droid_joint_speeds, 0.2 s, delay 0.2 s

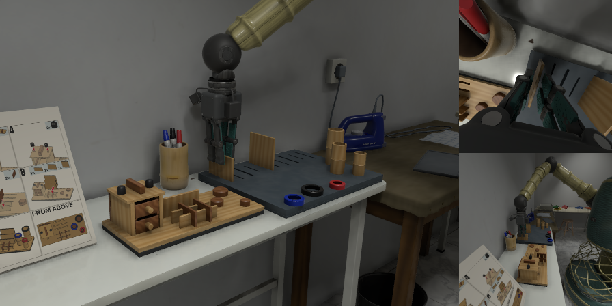R joints 126 11 42 99 -52 -52 65, 731 27 75, 0 -1 -100, -10 -99 1, 18. Torso joints 411. Camera 20 766 377, 65 -71 -28, -73 -68 2

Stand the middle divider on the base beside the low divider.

[0.00, 0.00, 0.00, 0.00, 0.00, 0.00, 0.00, 0.84, 0.000]
